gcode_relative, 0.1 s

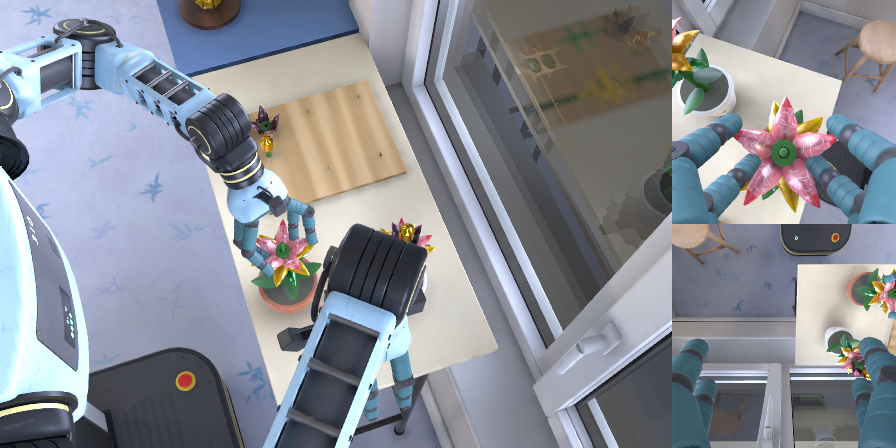R 439 -202 456, 0 0 -100, 0 100 0, 112, tips 19 -66 131, 19 66 131, -19 66 131, -19 -66 131. L 406 45 212, 19 -55 -82, -94 -33 0, 64, tips 19 40 131, 19 -40 131, -19 -27 131, -19 27 131. Base. Camera 329 -411 1263, 14 40 -90, 95 -32 0

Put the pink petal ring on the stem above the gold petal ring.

T2 G91 G1 X0.0 Y0.0 Z0.0 A0.0 B0.0 C0.0 S63.5
T2 M100 (middle) 0.0 -6.0 1.0
T2 M100 (ring) 0.0 6.0 1.0
